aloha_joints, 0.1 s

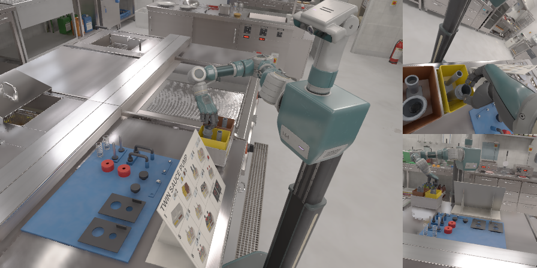R joints 104 123 -110 118 115 -93 -99, 187 -404 182, -1 -1 -100, -10 100 -1, 26, tips 15 26 124, 24 67 125, 7 67 125, -10 40 66, -22 39 60. Torso joints 851. Base. Camera 753 562 892, -40 -72 -57, -90 43 8
[1.814, 2.148, -1.921, 2.055, 2.012, -1.624, -1.734, 0.28, 0.015, 0.026, 0.124, 0.024, 0.067, 0.125, 0.007, 0.067, 0.125, -0.010, 0.040, 0.066, -0.022, 0.039, 0.060, 0.851, 0.000, 0.000, 0.000]

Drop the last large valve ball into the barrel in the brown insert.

[1.814, 2.128, -1.881, 2.048, 2.037, -1.648, -1.709, 0.28, 0.015, 0.026, 0.124, 0.024, 0.067, 0.125, 0.007, 0.067, 0.125, -0.010, 0.040, 0.066, -0.021, 0.039, 0.059, 0.851, 0.000, 0.000, 0.000]
